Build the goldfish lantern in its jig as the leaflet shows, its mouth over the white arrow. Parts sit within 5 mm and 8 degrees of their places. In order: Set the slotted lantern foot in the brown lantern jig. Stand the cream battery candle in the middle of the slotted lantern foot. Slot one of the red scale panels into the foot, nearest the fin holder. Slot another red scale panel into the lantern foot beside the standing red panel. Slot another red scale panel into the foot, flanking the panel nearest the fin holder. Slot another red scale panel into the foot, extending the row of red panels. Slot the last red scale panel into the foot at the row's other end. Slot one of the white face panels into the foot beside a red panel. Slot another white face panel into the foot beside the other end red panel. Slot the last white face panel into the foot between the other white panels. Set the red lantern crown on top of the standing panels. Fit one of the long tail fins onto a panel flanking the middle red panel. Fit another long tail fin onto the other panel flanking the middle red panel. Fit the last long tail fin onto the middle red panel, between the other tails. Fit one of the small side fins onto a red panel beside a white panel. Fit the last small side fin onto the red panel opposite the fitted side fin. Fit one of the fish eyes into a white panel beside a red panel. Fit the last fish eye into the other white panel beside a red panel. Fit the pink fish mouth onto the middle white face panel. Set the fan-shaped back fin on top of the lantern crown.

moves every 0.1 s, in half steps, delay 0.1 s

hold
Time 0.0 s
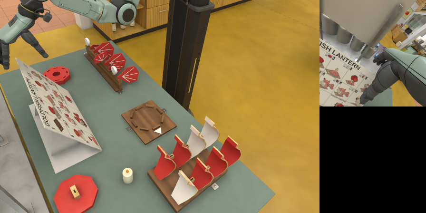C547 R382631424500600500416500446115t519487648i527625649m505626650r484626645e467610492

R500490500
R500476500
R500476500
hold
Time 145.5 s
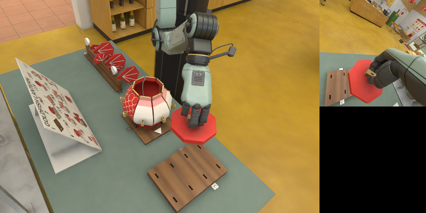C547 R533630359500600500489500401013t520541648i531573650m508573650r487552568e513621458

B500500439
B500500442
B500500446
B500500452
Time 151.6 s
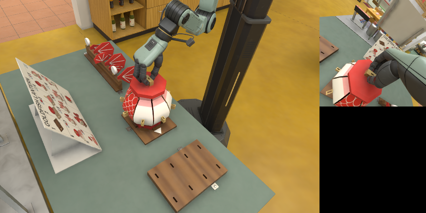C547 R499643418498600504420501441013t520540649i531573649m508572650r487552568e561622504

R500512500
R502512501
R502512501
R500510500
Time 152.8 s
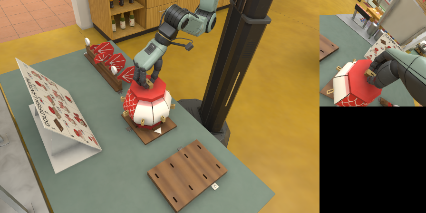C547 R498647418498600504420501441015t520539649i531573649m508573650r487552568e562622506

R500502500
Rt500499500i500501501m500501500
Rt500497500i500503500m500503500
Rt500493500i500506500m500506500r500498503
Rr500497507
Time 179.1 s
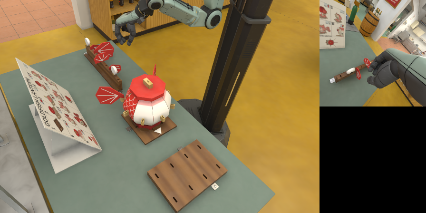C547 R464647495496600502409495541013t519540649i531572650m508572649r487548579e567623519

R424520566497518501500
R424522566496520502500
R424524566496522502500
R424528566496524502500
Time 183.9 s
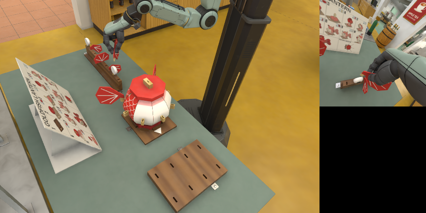C547 R458653478495600498400495496000t519548649i531565650m508566650r486551567e566623519

R555490407501456498500
R555502407501452498500
R554514409499448497500
R550526416498450496500
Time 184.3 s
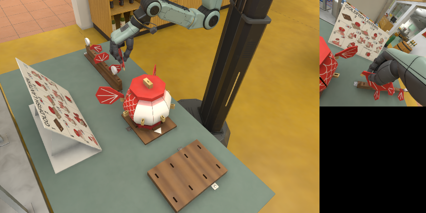C547 R469653460496600499406496465000t519548649i531565650m508566650r486551567e568623519

R543536428497456498500
R528536452497470498500
R517532475498486499500
R506520490498496499500
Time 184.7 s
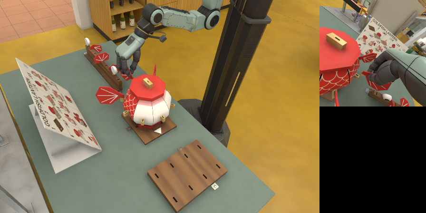C547 R477659447498600497419496441000t519548649i531565650m508566650r486551567e568623519

R502508497
hold
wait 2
R501502498
R502504497
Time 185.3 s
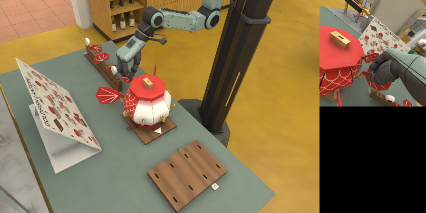C547 R477661446498600497420496441000t519548649i531565650m508566650r486551567e568623519

R503504495
R503504495
R501508498
R500512500
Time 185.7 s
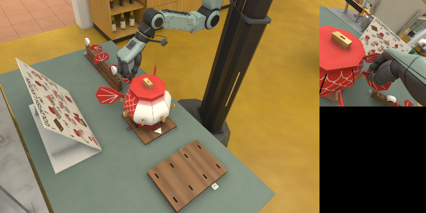C547 R478663445498600497420496441000t519548649i531565650m508566650r486551567e569623519

R500510500
R500506500
hold
hold
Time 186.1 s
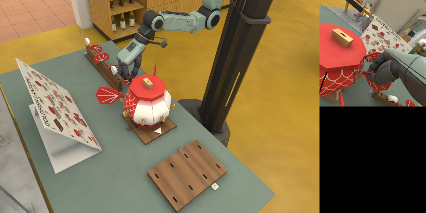C547 R478664445498600497420496441000t519548649i531565650m508566650r486551567e569623519

hold
R500504500
R502510501499500502500
R502512501498502503500
R502512501
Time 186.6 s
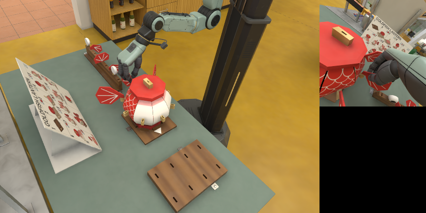C547 R478666445497600496419495441000t519548649i531565650m508566650r486551567e570623520

R502508501
R500504500
hold
hold
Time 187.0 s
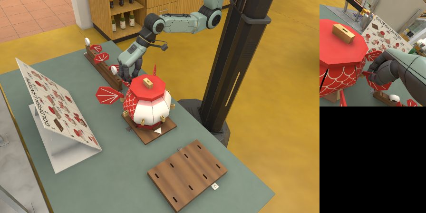C547 R478667445496600496419495441000t519548649i531565650m508566650r486551567e570623520

hold
Rt500507498i499496499m500496499
Rt500501500i500499500m500499500
Rt500499500i500501500m500501500
hold
Rt500500499i500501499m500501499
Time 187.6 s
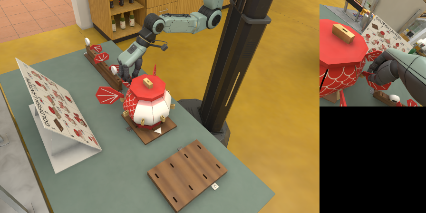C547 R478667445496600496419495441002t519546649i531566650m508567650r486551567e570623520

Rt500499500i500502500m500501500
Rt500495500i500506500m500505500r500500501
Rt500494500m500505500r500498506
Rt501496500i500503500m500503500r501497508
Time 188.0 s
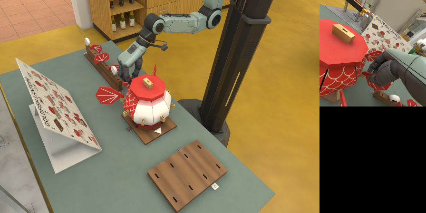C547 R478667445496600496419495441009t519543649i531571650m508571650r486551568e570623520

Rr501498508
R502486501r500499506
R502466501r500500504
R498450508500508500500
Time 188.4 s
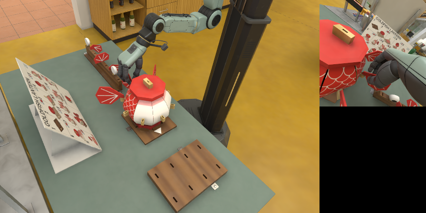C547 R478665446496600496419495441013t520540649i531572650m508572650r486548578e570623520

R492442518500520500500r500500501
R484446530497534501500
R477452542497546501500
R472462551500552500500
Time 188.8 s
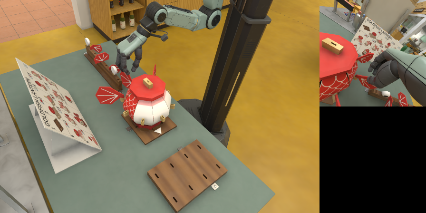C547 R477655449495600495411493454013t520540649i531572650m508572650r486548579e570623520

R469470553501554498500
R464482560501556498500
R460492567499556497500
R458508575500554496500
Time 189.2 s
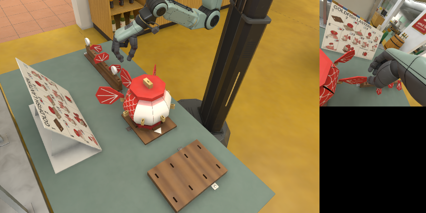C547 R470648461495600496400494493013t520540649i531572650m508572650r486548579e567623518

R454520582500554496500
R454534582499556497500
R457546577498556499500
R461554565500554500500
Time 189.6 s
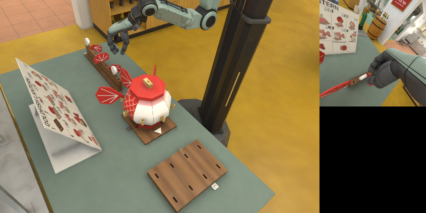C547 R459653481496600495408498539013t520540649i531572650m508572650r486548579e562623516

R469558553500554500500
R474562540500554500500
R477564531500550500500
R484556519500536500500
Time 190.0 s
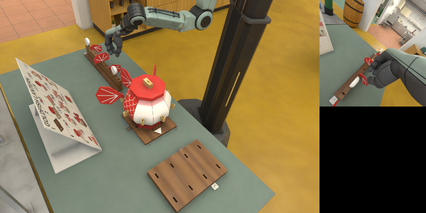C547 R453666491495600496431500572013t520540649i531572650m508572650r486548579e555622513

R493542508500518500500
R499524502
R500510500
R500502500
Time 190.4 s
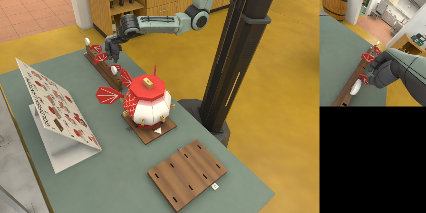C547 R451674493495600496440500580013t520540649i531572650m508572650r486548579e553622512

hold
hold
R500516500
R498530499
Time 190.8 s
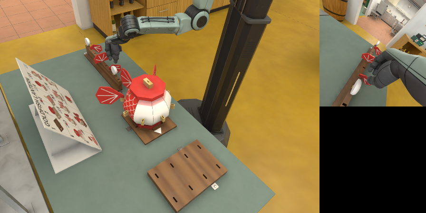C547 R451674493495600496440500580013t520540649i531572650m508572650r486548579e553622512

R498538499
R497538498t500502500i500499500m500498500
R498528499t500506500i500495500m500495500
R498514499m500495500
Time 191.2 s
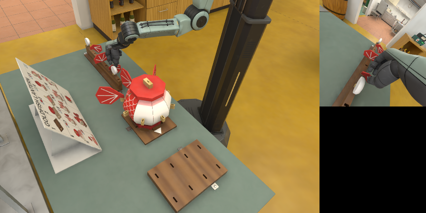C547 R450683493495600496440500580011t520541649i531572650m508571650r486548579e552621511

R500506500t500505500i500495500m500495500
R500504500t500505500i500495500m500495500
R500504500t500501500i500495500m500498500
R500504500t500504498i499499499m500498498
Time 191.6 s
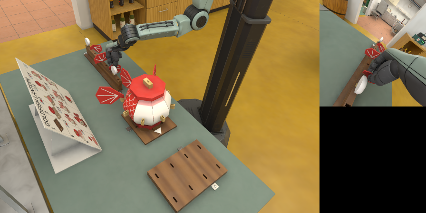C547 R450684493495600496440500580001t520546649i531566650m508566651r486548579e552621511

Rt501509496i498498498m499496497r500501498
Rt501514495i498496498m499495497r500500496
Ri499494498m499494498
Rr500500497
